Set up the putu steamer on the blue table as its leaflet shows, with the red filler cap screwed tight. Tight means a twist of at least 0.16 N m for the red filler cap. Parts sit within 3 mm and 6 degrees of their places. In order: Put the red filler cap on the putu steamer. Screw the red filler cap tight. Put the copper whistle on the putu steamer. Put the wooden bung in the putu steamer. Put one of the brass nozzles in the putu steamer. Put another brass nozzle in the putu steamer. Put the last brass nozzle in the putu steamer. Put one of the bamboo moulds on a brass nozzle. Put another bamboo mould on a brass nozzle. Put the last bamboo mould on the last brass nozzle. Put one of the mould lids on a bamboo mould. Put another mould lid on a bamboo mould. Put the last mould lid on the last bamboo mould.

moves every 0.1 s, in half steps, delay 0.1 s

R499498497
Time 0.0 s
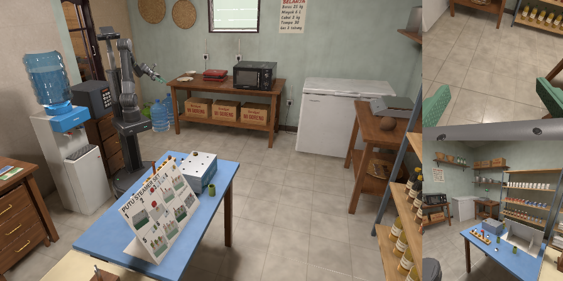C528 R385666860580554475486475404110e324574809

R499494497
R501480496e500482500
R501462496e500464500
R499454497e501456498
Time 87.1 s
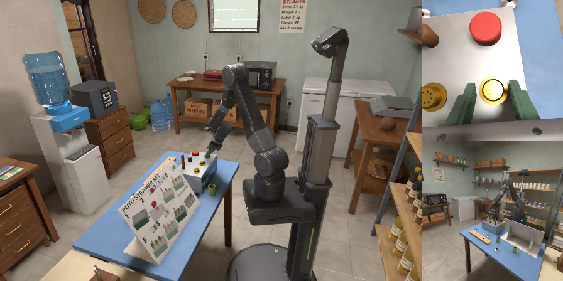C528 R485716610454587520540500592042e524579561

R513470433499480497517
R516480412499474496500
R517490400498468493500
R516500395498462493500
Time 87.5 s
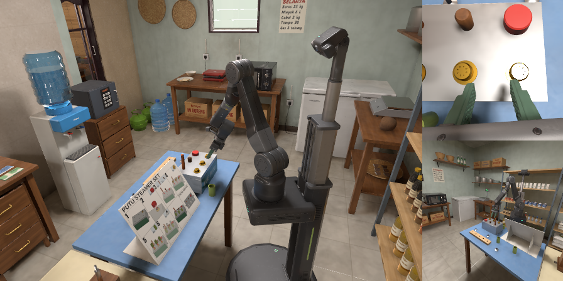C528 R488710596454588513526500597055e528573552

R517512393498458493500
R518526396498458493500
R517536400500458494500
R514550412500460494500
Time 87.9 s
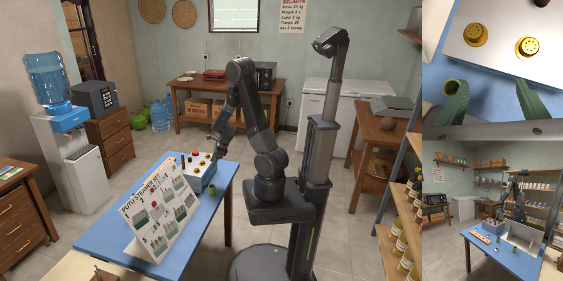C528 R492714571458591497492499600059e525571546

R513558426499466496500
R509550450499476496500
R506536470501486498500
R503518484500494500500
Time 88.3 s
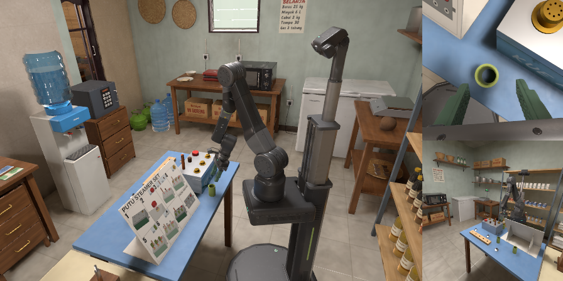C528 R494724558462592489471500596059e518576551

hold
R501500498
hold
R499504497
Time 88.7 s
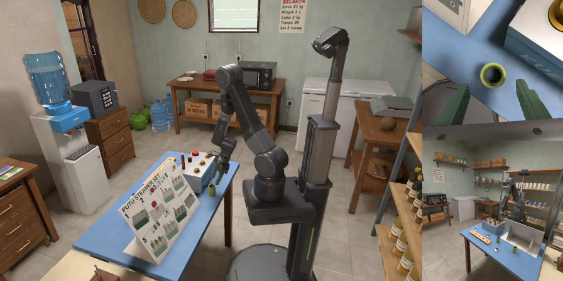C528 R494727556463592488468500595059e516579554

R485526495
R474552491
R477560492
R487552495
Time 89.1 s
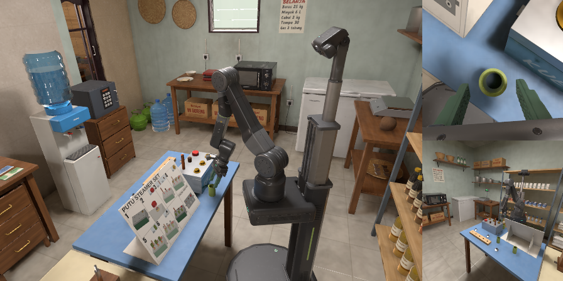C528 R491733555463592488468500595059e510584558

R497534497
R501518498
R501506498
hold
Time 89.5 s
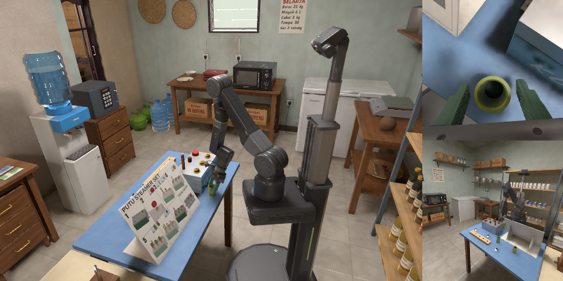C528 R489741555463592488468500595059e505593565

hold
R501500498500498500460
R501500498500500500460
R501500498500500500460
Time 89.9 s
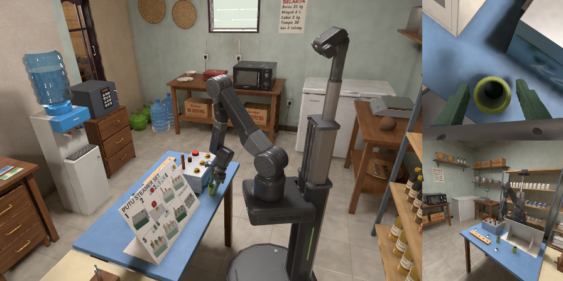C528 R489742555463592488468500595059e505593565

R503498499
hold
R501498498500500500461
R501498498
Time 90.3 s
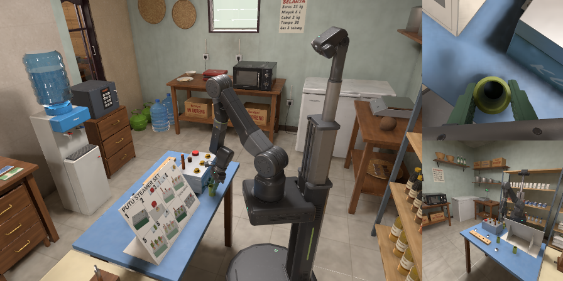C528 R489741555463592488468500595039e505593565

R501486498
R503470499500502500500
R502452501500506500500
R502436507500512500500
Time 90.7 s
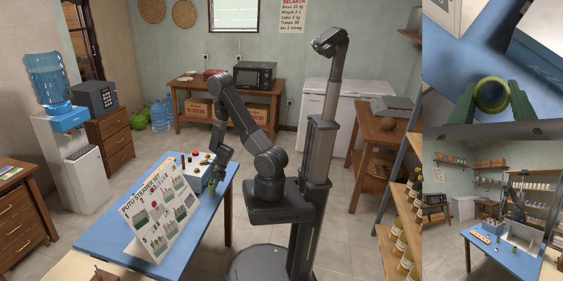C528 R489737555463592488469500595039e506590562

R503420516500518500500
R504408525500524500500
R506410538500530500500
R505418551500534500500
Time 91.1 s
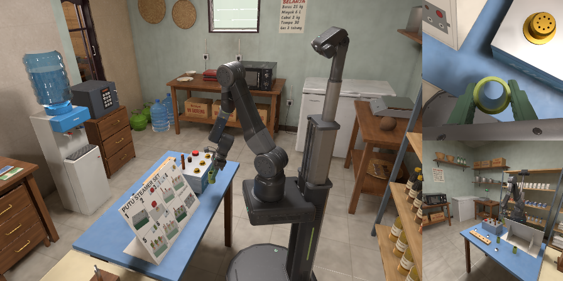C528 R490719559461592493484501599039e518574547

R501432562503536499500
R499444570503536499500
R489458579500536500500
R478470586500536500500
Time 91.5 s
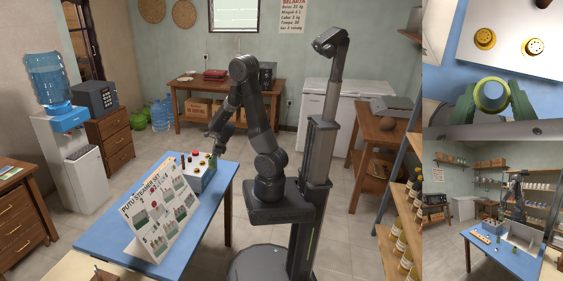C528 R490704574461592504511500599039e530566536

R459488579500530500500
R443502565502520501500
R445510540502510501500
R457510514
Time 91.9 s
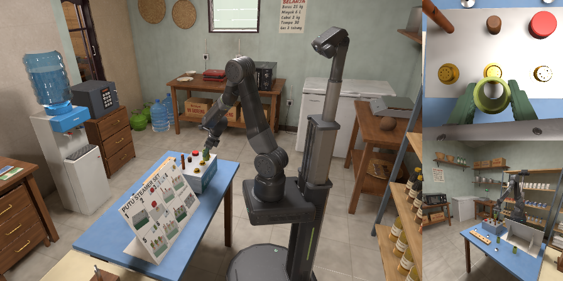C528 R480703590463592511529501596039e527568540

R478504501
R494500498
hold
hold
